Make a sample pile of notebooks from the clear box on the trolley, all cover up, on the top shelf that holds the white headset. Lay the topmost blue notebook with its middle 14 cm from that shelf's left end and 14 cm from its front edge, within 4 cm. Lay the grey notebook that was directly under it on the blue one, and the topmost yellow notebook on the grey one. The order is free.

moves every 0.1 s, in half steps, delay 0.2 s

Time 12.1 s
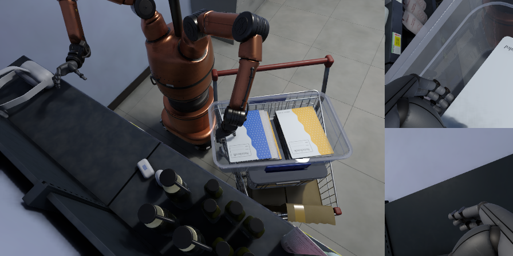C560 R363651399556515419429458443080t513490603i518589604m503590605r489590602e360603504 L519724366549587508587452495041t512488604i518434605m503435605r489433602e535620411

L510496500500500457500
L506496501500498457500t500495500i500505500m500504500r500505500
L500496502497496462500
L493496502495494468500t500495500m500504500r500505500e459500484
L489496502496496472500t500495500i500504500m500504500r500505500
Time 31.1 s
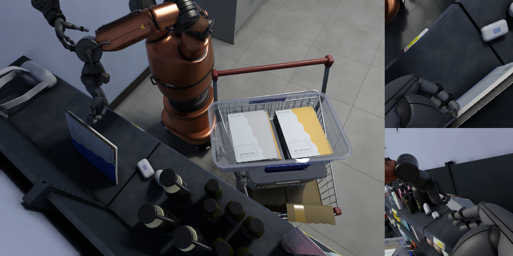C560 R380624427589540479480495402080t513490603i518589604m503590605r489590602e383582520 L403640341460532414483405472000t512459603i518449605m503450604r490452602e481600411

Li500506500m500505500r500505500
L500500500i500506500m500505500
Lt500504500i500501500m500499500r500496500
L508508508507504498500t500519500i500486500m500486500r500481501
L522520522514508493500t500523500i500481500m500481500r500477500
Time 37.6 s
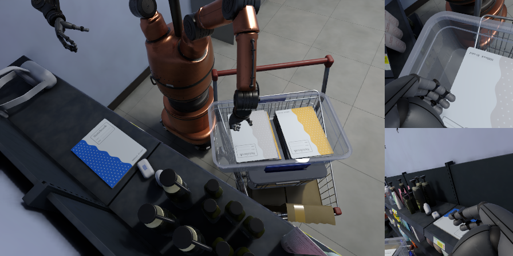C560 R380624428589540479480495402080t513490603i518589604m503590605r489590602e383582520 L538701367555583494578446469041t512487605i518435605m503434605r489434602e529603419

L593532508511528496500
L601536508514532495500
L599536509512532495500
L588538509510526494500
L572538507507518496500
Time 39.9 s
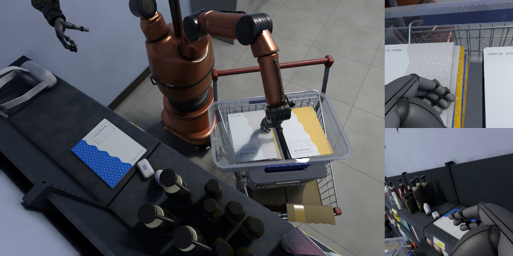C560 R380624428589540480480495402080t513490603i518589604m503590605r489590602e383582520 L571719369555582486561449439041t512487605i518435605m503434605r489435602e540622414

L500498500
Lr500499500
hold
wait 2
L510498500
L522496501
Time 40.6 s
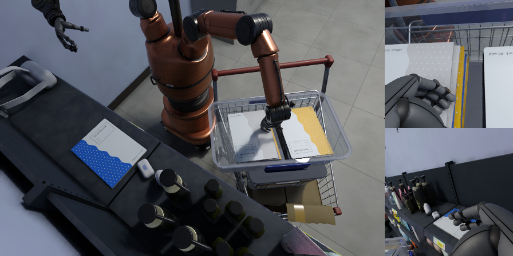C560 R380624428589540479480495402080t513490603i518589604m503590605r489590602e383582520 L571719369555582486561449439041t512487605i518435605m503434605r490434602e540622414

L526500502
L524502502
L514504501500500498500
L500504500
L486502499
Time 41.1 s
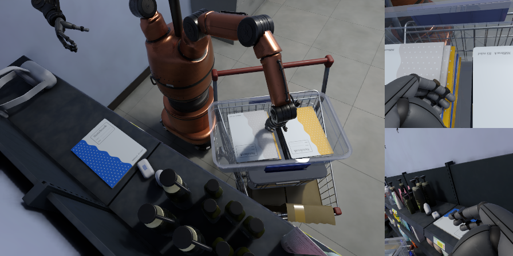C560 R380624428589540479480495402080t513490603i518589604m503590605r489590602e383582520 L576719370556582486560449439041t512487605i518435605m503434605r489434602e542624414

L478500499
L476500498
L476500498
L482498498r500498501
L488492499
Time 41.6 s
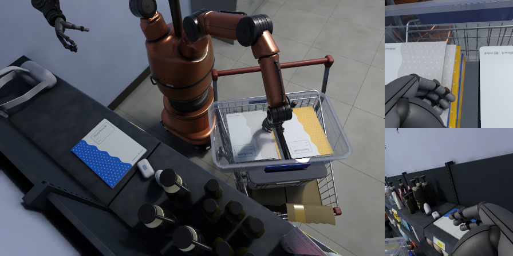C560 R380624428589540480480495402080t513490603i518589604m503590605r489590602e383582520 L571719369556582486560449439040t512487605i518435605m503434605r490435602e540622414

L480478499500492502500r499498501
L460468496497484505500
L430470493494472507500
L407476492492462508500r500501499
L395480491491458510500
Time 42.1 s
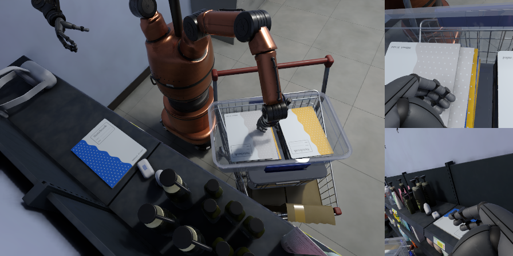C560 R380624428589540479480495402080t513490603i518589604m503590605r489590602e383582520 L559713368555583493571449451041t512487605i518435605m503434605r489433603e537617414

L393480491489458510500
L393480493489458510500
L397482494491460510500
L411484493494466509500
L432486494494472507500
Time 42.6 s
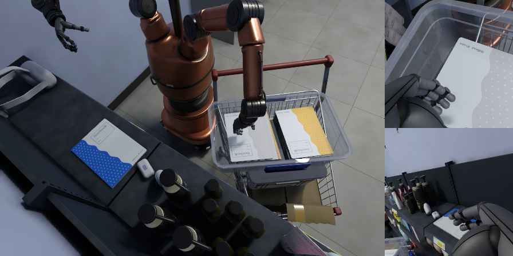C560 R380624428589540480480495402080t513490603i518589604m503590605r489590602e383582520 L530708366548587505587453486041t512487605i518435605m503434605r489434602e530608415

L464492497497484503500
L488498499
hold
hold
L495528505498502508500
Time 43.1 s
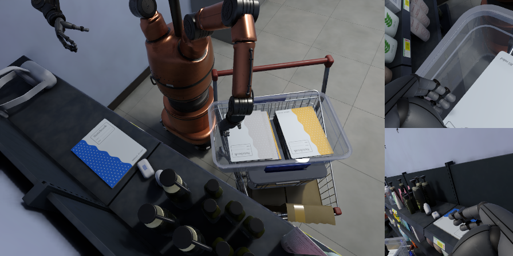C560 R380624428589540480480495402080t513490603i518589604m503590605r489590602e383582520 L523707366546589508589454496041t512487605i518435605m503434605r489434602e527606416

L488558507497504512500
L488568505500504508500
L490562500
L494550499499500498500
L498538500498500491500
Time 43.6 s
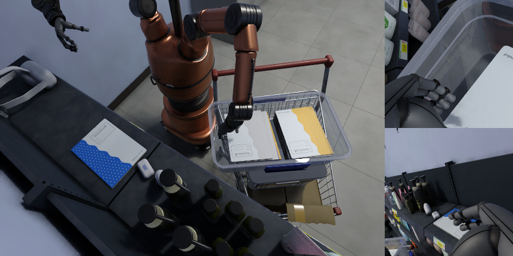C560 R380624428589540480480495402080t513490603i518589604m503590605r489590602e383582520 L521720367541591507591460494041t512487605i518435605m503434605r489434602e530614411

L504524501499502485500
L506514501499502479500
L508508502499500469500
L512502503499500461500
L512498501500500457500
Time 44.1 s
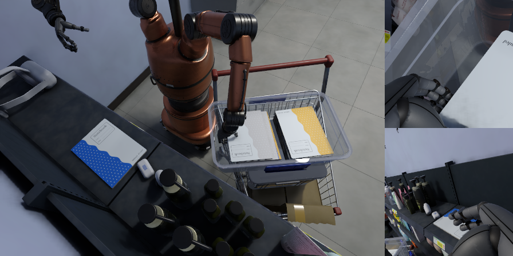C560 R380624428589540479480495402080t513490603i518589604m503590605r489590602e383582520 L522727367555583506583445494041t512487605i518435605m503434605r489434602e523615407

L508496502498498456500t500495500i500505501m500505500r500505500
L500494502495496462500
L491494502493494468500t500495500m500505500r500505500
L489498502496496472500t500496500i500506500m500505500r500505500
L490498500499498477500t500496500i500507500m500505500r500505500
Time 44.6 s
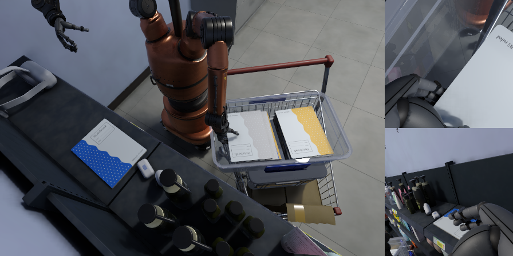C560 R380624428589540479480495402080t513490603i518589604m503590605r489590602e383582520 L524725367581558506558419497031t513483605i518439606m503439605r489439602e504614402

L492500500500500484500t500496500i500507500m500505500r500505500
L494500501501500488500t500495500m500505500r500505500
L498502501t500495500i500500499m500505500r500505500
L498502501500500498500t500495500m500505500r500505500
L496502501499500498500t500495500m500505500r500505500
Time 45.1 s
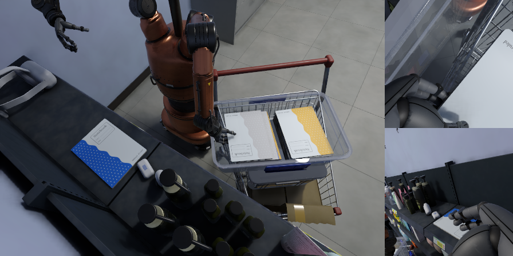C560 R380624428589540479480495402080t513490603i518589604m503590605r489590602e383582520 L523725367589546506546411498017t513476605i518446605m503447605r489447602e495616400

L496502501499500496500t500495500m500506500r501499500
L496500501500502498500t500495500m500506500
Lt500495500i500499501m500501500r500498500
L496494501t500495500i500499500m500500499
L494490501t500498499m500503499
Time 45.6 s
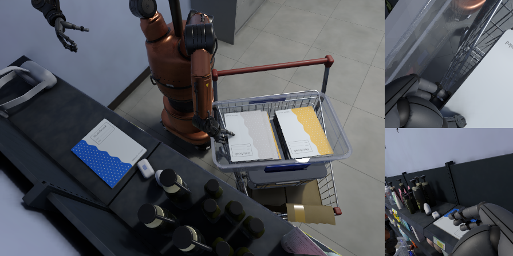C560 R380624428589540480480495402080t513490603i518589604m503590605r489590602e383582520 L523725367589544506544410498009t513469605i518444606m503452606r490447602e494616399

Lt501489496i499507498m500508497r500502499
L496494499t502479490i499513496m501512495r501503499
L498484500498500500500t503473485i499516494m501513493r501504499
L500470500497500497500t503475487i500511496m501514493
L504452501495500497500t503476487i500511496m501515492
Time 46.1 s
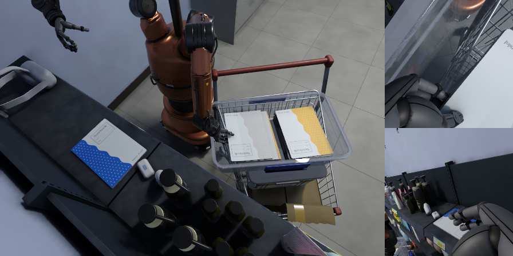C560 R380624428589540479480495402080t513490603i518589604m503590605r489590602e383582520 L523722367590544506544410498000t513464603i517450604m503452606r490450601e494615400

L506438501493500494500r500503499
L506424501493500494500
L504412501497500495500
L503402503499500496500
L501400502499500496500
